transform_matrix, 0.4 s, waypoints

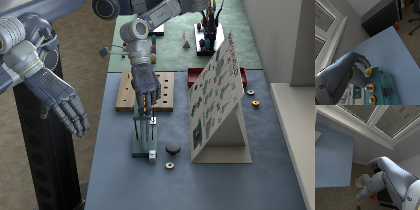R 362 -471 386, 0 0 -100, 100 0 0, 96, tips 15 -12 123, 21 106 124, 4 106 125, -13 107 122, -28 104 102. L 361 -95 183, 0 0 -100, -68 73 0, 26, tips 16 -26 124, 24 -67 125, 6 -67 125, -10 -40 66, -22 -39 60. Base. Camera 1014 -1256 1100, -38 73 -56, 90 44 -3
right matrix: 0.000 1.000 -0.002 0.362 1.000 0.000 0.002 -0.471 0.002 -0.002 -1.000 0.386; gripper: 0.096; thumb: 0.015 -0.012 0.123; index: 0.021 0.106 0.124; middle: 0.004 0.106 0.125; ring: -0.013 0.107 0.122; little: -0.028 0.104 0.102
left matrix: -0.731 -0.682 -0.001 0.361 -0.682 0.731 0.003 -0.095 -0.001 0.003 -1.000 0.183; gripper: 0.026; thumb: 0.016 -0.026 0.124; index: 0.024 -0.067 0.125; middle: 0.006 -0.067 0.125; ring: -0.010 -0.040 0.066; little: -0.022 -0.039 0.060
base: 0.000 0.000 0.000

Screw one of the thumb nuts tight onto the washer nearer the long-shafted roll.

right matrix: 0.000 1.000 -0.002 0.361 1.000 0.000 0.003 -0.471 0.003 -0.002 -1.000 0.386
left matrix: 0.031 -1.000 -0.005 0.361 -0.999 -0.031 0.007 -0.097 -0.007 0.005 -1.000 0.184; gripper: 0.020; thumb: 0.015 -0.029 0.124; index: 0.024 -0.064 0.125; middle: 0.006 -0.063 0.125; little: -0.021 -0.040 0.059
